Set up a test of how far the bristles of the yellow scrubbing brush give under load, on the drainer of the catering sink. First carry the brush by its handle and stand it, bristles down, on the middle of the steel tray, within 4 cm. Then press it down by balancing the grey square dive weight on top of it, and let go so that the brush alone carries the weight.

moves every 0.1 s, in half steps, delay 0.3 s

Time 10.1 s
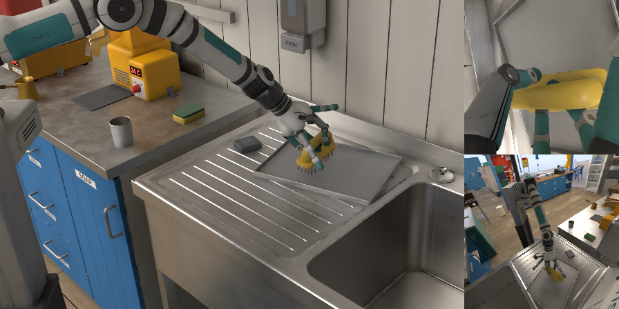C529 R542684587564577503429557541013t500486647i613463629m509511647r491512647l387463629e429573552

R494496499
hold
hold
Rr500498499
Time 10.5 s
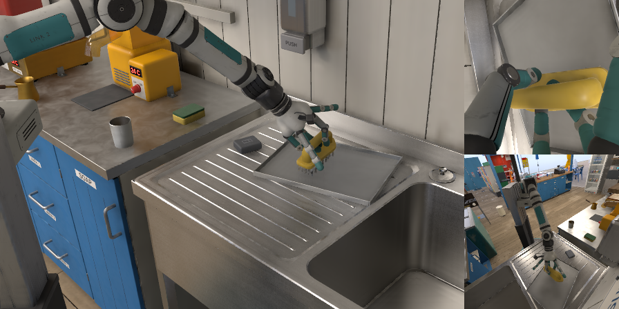C529 R542684587564577503429557541013t500486647i613463629m509511647r491512647l387463629e429573552

hold
hold
hold
Rr500498500
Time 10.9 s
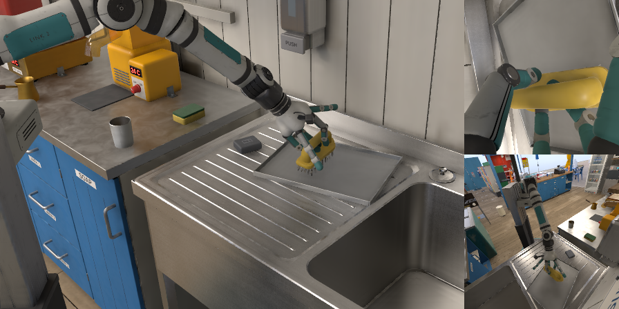C529 R542684587564577503429557541012t500486647i613463629m509511647r492512646l387463629e429572552

hold
hold
hold
hold
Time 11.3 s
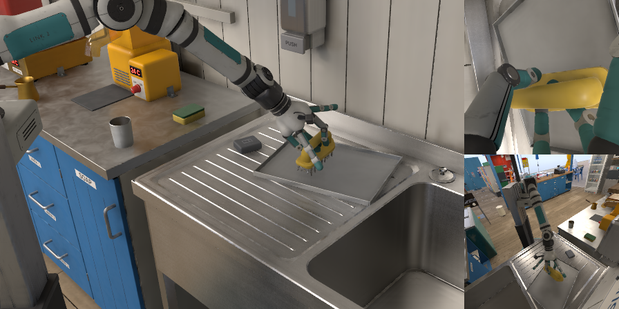C529 R542684587564577503429557541012t500486647i613463629m509511647r492512647l387463629e429572552

hold
R497512496r500498499
R497526496
R498532498
